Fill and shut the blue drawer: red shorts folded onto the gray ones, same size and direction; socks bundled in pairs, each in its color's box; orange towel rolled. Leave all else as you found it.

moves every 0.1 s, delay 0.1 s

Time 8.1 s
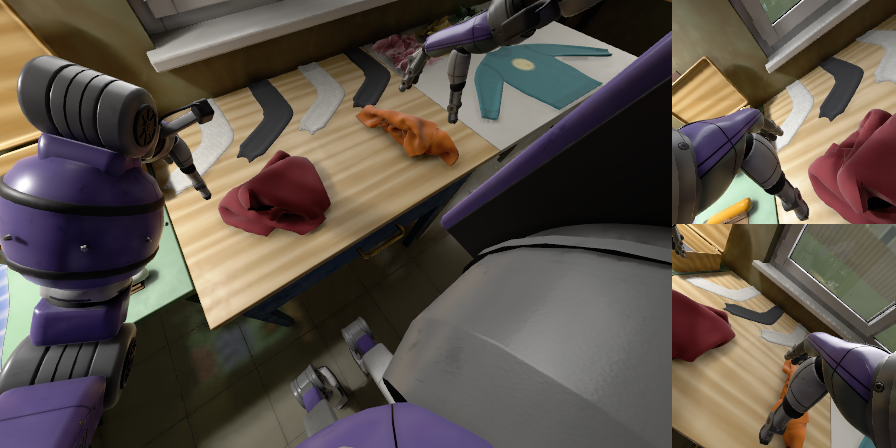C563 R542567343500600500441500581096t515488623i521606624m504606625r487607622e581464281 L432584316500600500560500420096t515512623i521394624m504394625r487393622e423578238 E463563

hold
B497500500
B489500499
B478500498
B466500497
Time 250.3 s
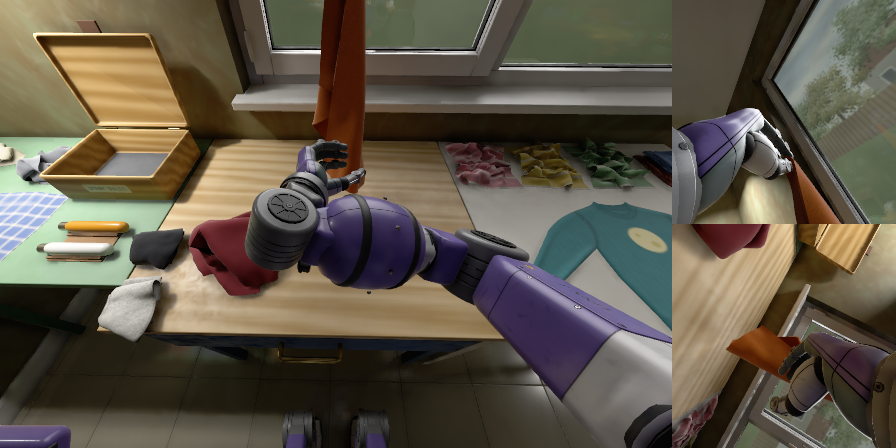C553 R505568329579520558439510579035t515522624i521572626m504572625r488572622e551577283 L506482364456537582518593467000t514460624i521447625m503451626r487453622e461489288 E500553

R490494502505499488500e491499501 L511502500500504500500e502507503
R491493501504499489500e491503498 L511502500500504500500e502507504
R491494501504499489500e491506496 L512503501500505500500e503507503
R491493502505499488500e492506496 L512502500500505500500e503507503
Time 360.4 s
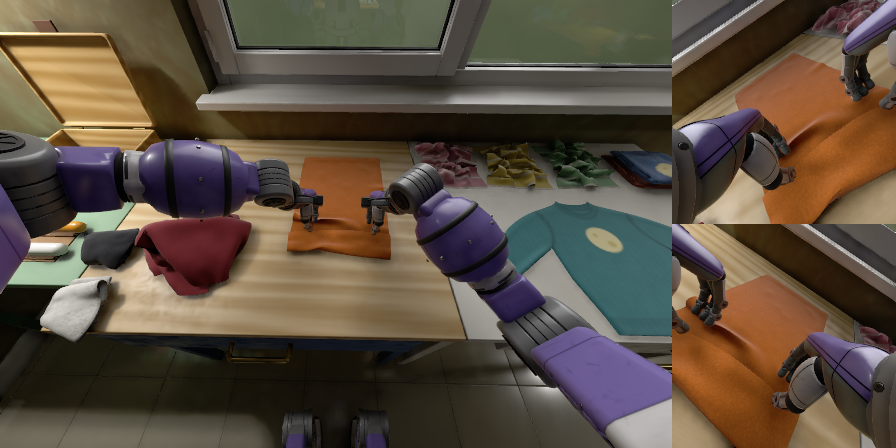C553 R524622336491598485494514599024t515528624i521567625m504567625r487567622e575591261 L483622338508598484482485403023t515471623i521434625m504433625r488434622e412542289 E500553

R500500498 L500500499498500501500t500501501
L500500499
hold
hold
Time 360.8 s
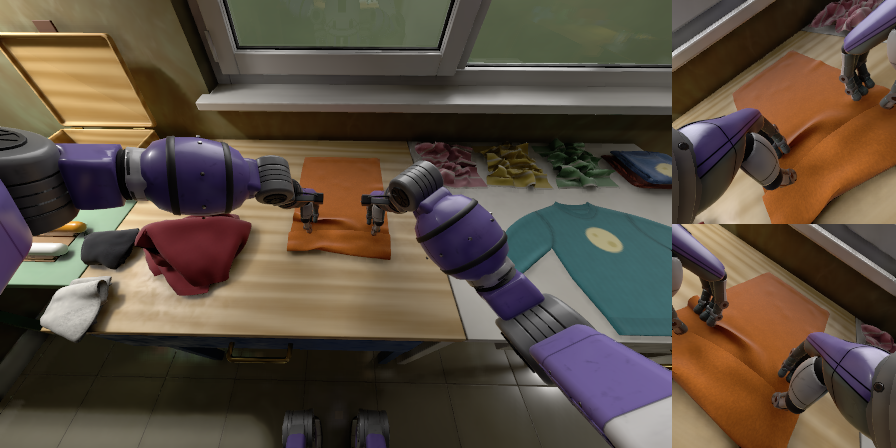C553 R524622335491598483494516598025t515527624i521567625m504567625r487567622e574590261 L483622338507598482482483403025t515473625i521433626m504433625r488433622e413541289 E500553

hold
R500504499504501500500 L500504499505500499500
R500508498509501501500 L500508498509499498500
R500510497512501501500 L499510496511499498500
R501509498511501500500 L499510497511499498500
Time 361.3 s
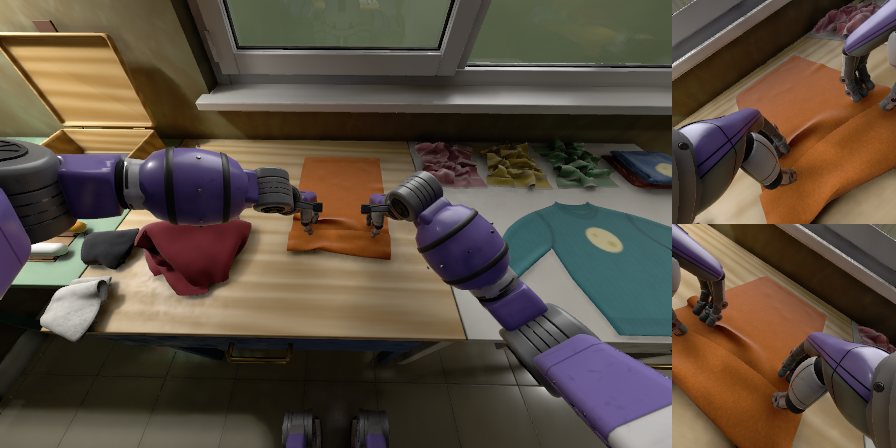C553 R524624335490599491495508600025t515527624i521567625m504567625r487567622e576592258 L483624338509599490482492402025t515473625i521434625m504434625r488433622e412543288 E500553

R500505499507501500500 L500506499507499499500
hold
L500504500r499499500
Li500499500m500499501
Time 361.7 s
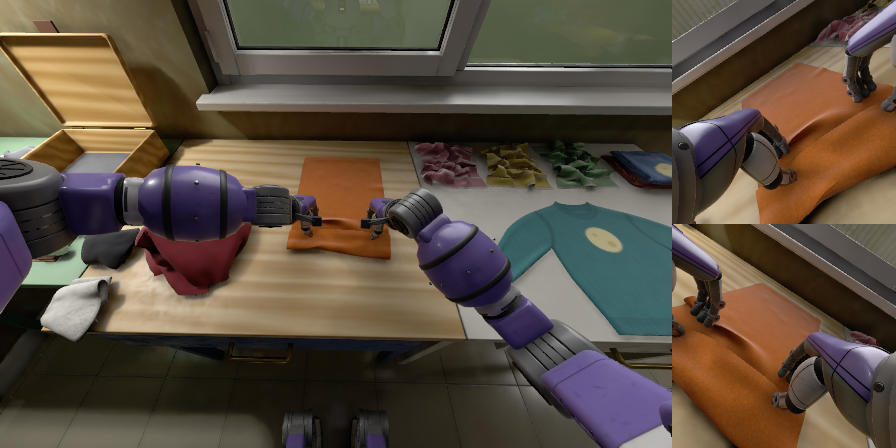C553 R524625335490599500496499600025t515527624i521567625m504567625r487567622e577594253 L483625337510599499483501401024t515473625i521434625m504434625r488433622e410548286 E500553

hold
Rt500499500
R500502500t500496500i500502500m500503501r500503500 Lt500502500i500496500m500496501r500496500
R499502498t500490500i500508500m500508501r500509500 L500503497t500509499i500490500m500489500r500489500
R499502496t500482500i500513500m500513500r500514500 L499503493t500517499i500482500m500482500r500484500
R500501494t500475499i500516500m500515500r500516500 L499503491t500518499i500482499m500482499r500483499
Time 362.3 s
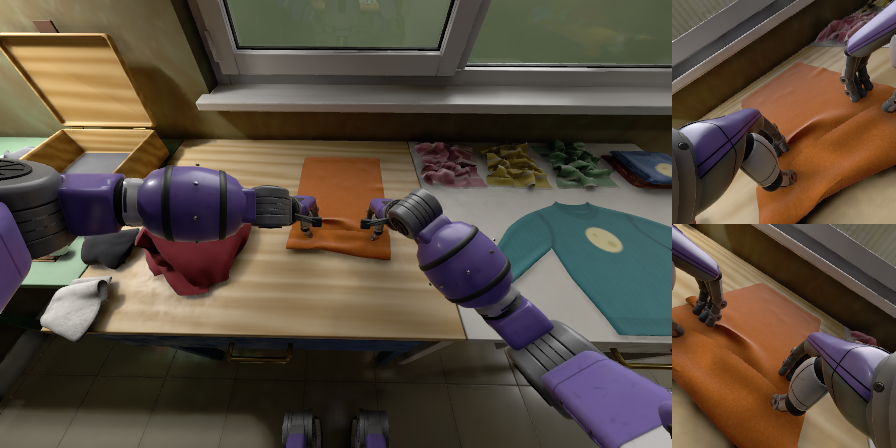C553 R524625334490599500496499600035t515523624i521573626m504572626r487573622e577594253 L483625336510599499483501401033t515476624i521428625m504428625r487427621e409548286 E500553

R500501494t500471498i500517500m500520500r500515500 L499503491t500516500i500486499m500486500r500487499e497500498
R500502494t500476497r500511500 L499503492t500511500m499491500e497499498
R500501495t499484497m500507499 L499502492t500504501i500498501m500495501r500499500e497500498
R500501495m500503500 L500503493t500493501i500506501m500502501r500508501e498501498
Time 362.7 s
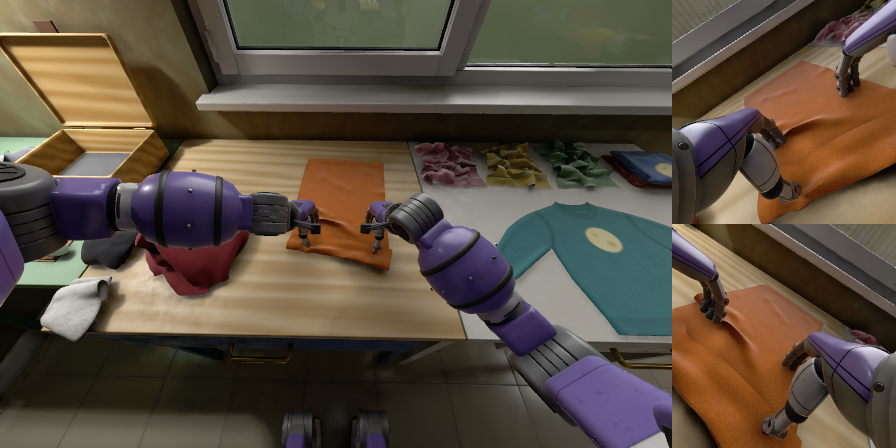C553 R524626332490599500496499600084t516493622i521591626m504592625r487591622e578595251 L482625333510599499483501401063t515491624i521413624m504413624r488412620e408548285 E500553

R500501494t499507502i500499500m500499500r500496500 L500503494499500500500t501488500i500510501m500506501r500509501e499501499
R499500494t500517503i500496500m500496500r500495500 L499502495t501487499i500509500m500507500r500507501
R499501495t500521503i500494500m500494500 L499502496t501489499i500506500
R500501496t501516502i500495500r500498500 L499503496i500504499m500505499r500504500
